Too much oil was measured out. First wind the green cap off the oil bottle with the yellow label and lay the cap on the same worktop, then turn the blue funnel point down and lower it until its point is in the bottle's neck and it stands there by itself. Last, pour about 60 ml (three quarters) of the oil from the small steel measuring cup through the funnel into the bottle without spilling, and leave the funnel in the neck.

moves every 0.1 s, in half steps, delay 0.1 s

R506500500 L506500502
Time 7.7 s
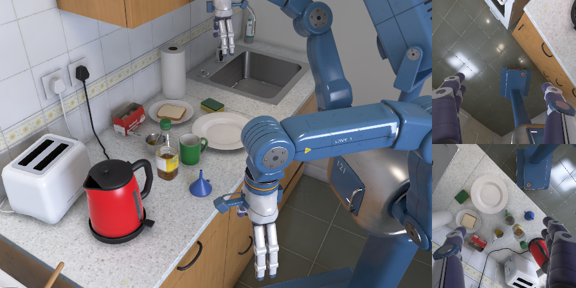C537 R511621547505600502526501403126t500425646i512574647m488574647e586597542 L525649372500600500475500597126t500575645i512426647m488426647e608593393

R508490502 L504492502
R508482502e447496475 L504480502e451508486
R506470502500500498500e447478477 L504466502e451492486
R506456500e445468475 L506452502e451480486
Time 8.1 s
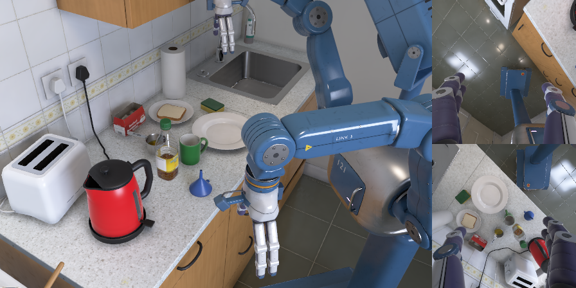C537 R511617548506600502525500403126t500425646i512574647m488574647e585594541 L524645372500600500475500597126t500575645i512426647m488426647e608590393

R506446500e447466473 L506444502e449480487
R508446500e449466473 L506444500e449480487
R508452502e451466476 L506450500e449480487
R506454502e451466476 L506454502e449480487
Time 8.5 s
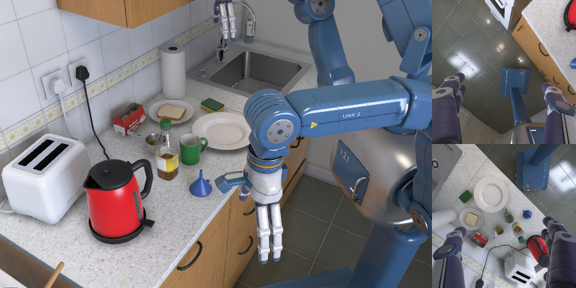C537 R511606547505600502526501403126t500425646i512574647m488574647e585584541 L525634371501600500475500597126t500575645i512426647m488426647e608580393

R506456502e449468477 L504454502e449482487
R506454500e449466477 L504452502e449480487
R508462500e447468479 L504460502e449480487
R508476500e449478479 L506474502e449490487
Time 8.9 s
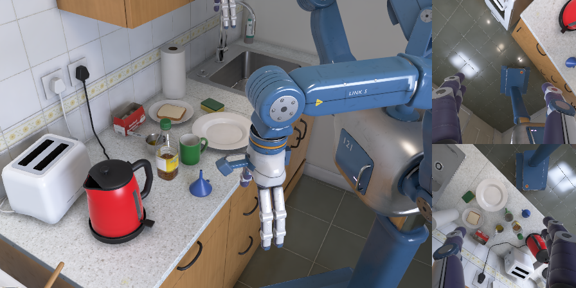C537 R511597547506600502526500403126t500425646i512574647m488574647e585574541 L524625372500600500475500597126t500575645i512426647m488426647e608570393

hold
hold
hold
hold
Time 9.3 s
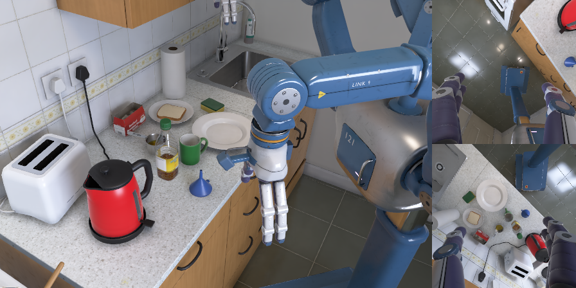C537 R511596547506600502526500403126t500425646i512574647m488574647e585572542 L525624372500600500475500597126t500575645i512426647m488426647e609568393

hold
R504504498500508500500t500509500i500491500m500491500 L502504508504498500500t500491500i500510500m500510500
R496512496504518502500t500512500i500488500m500488500 L497514518508494496500t500488500i500512500m500512500
R479524489508536502500t500511500i500489500m500489500 L488530535516488491500t500489500i500511500m500511500
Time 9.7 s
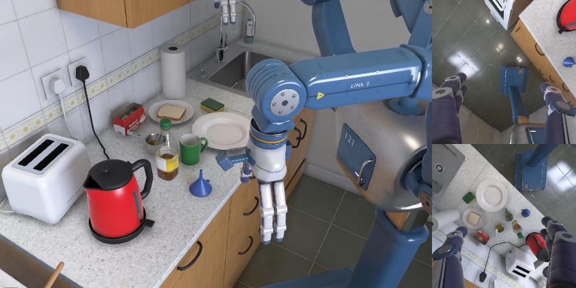C537 R510597547506600503520501402116t500433646i512566647m488566647e585572541 L524625373502600503473498596116t500567646i512435647m488435647e607568393

R465534484510552501500t500508499i500490499m500490499 L481544551523484489500t500492499i500504499m500504499
R451548474512570501500t500507500i500489500m500489500 L471558568531478484500t500497500i500504500m500504500
R444558471514584503500t500506500i500489500m500489500 L466566578537476480500t500501500i500503500m500503500
R446566469514598505500t500506500i500488500m500488500 L464572588541474476500t500499500
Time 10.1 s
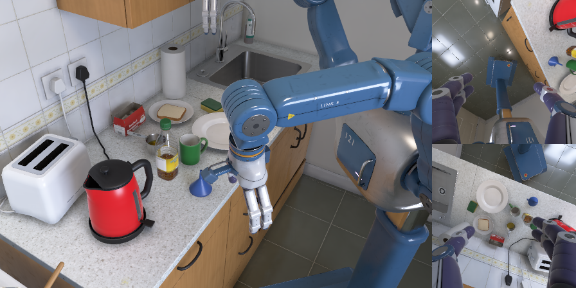C537 R499606542508599509472510405093t500442646i512553647m488553647e577574536 L518636387511597524458483589103t500561646i512441647m488441647e596575393

R454566470514604507500t500507500i500489500m500489500 L466574590541472476500t500501500i500501500m500501500
R465564472510606507500t500508500i500496500m500496500 L469574592541472476500t500496500i500504500m500504500
R473560471508606508500t500508500i500495500m500495500 L469574592541472476500t500498500i500501500m500501500
R481554473506606510500t500509500 L468576590543470472500t500496500i500503500m500503500
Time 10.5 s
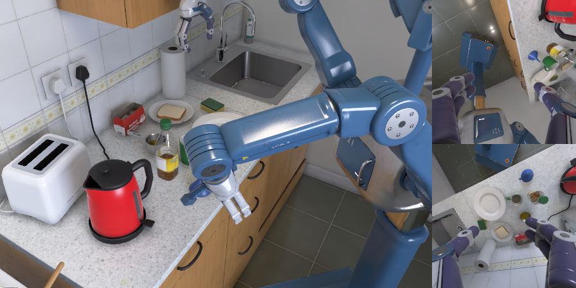C537 R489620536511599511414515451076t500451646i512544647m488544647e568577531 L510652406520583553437470572099t500559646i512443647m488443647e581587393

R485550475505606510500t500499500i500497500m500497500 L470578590543470470500t500500499i500499500m500499500
R487548475502608508500t500507499i500491499m500491499 L473580592543470470500t500501500
R487546477502608508500t500503500i500499500m500499500 L475580591543470470500t500501500m500498500
R485548477502606508500i500501500m500501500 L475578591542470468500i500499500
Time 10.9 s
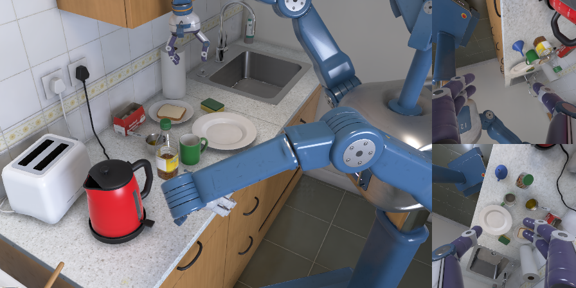C537 R484630530512599505404510525063t500457645i512537646m488537646e564580530 L502668425523558578417469547099t500559645i512443647m488443647e569604394

R483550475502608508500t500501500 L475580595542470466500
R479552473502606508500 L477580593540468468500
R475554473504608508500 L479582593540468468500
R475558473504608506500 L481578591538468468500
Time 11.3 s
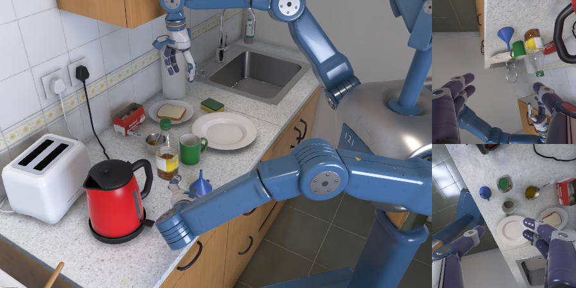C537 R478641524508600500449504586065t500458646i512540647m488540647e560582528 L494684445514529595404480521099t500559646i512442647m488442647e561625397

R475558471504608506500 L485578591536468468500
R475556473506606508500 L492564579533470472500
R475556473506608508500 L499554566529474475500
R479554473504606506500 L506534544519482481500
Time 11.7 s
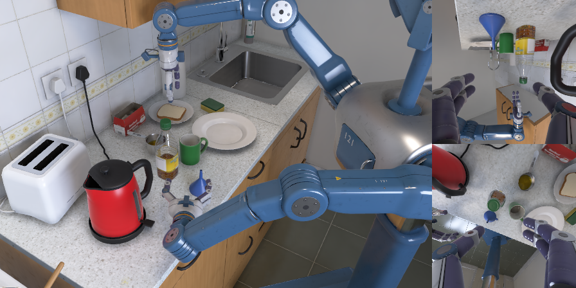C537 R471654517504600499523500597065t500458646i512541647m488541647e555586524 L487696461499505600400497499099t500559646i512442647m488442647e559645403

R481548473502602506500 L513522527511488487500
R485540479502588506500 L519510513506494494500
R491530484502572506500
R497520490500552504500
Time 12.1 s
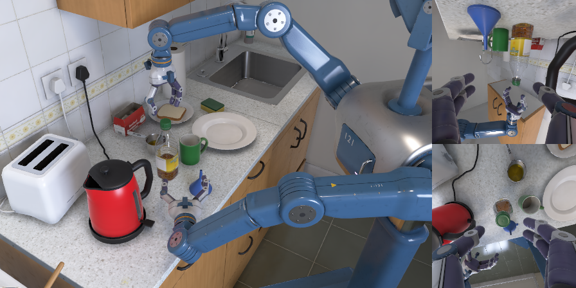C537 R466663512500600500577500564065t500458646i512541647m488541647e551590520 L485699464494500600400500494099t500559646i512442647m488442647e559650404

R502512494500532502500
R506504500500514502500
hold
R508498504500502500500
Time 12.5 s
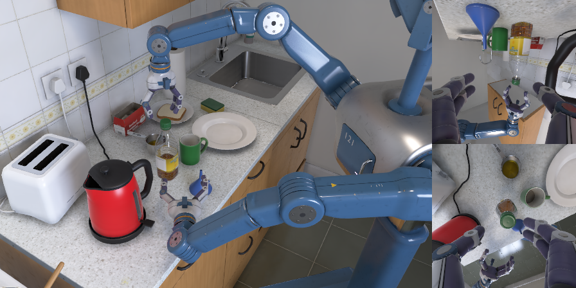C537 R465665511499600500585501553065t500458646i512541647m488541647e550590519 L485698464494500600400500494099t500559646i512442647m488442647e559650404

hold
hold
R506498504
hold
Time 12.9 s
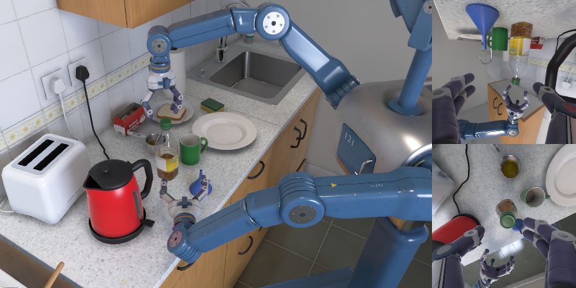C537 R465665511500600500585500552065t500458646i512541647m488541647e550590519 L485698464494500600400499494099t500559646i512442647m488442647e559650404

R508502504t500505500i500495500m500495500 L530508502t500494500i500505500m500505500
R508510506
R508524506t500505500i500495500m500495500 Lm500505500
R508540506t500505500i500495500m500495500 Li500503500m500504500
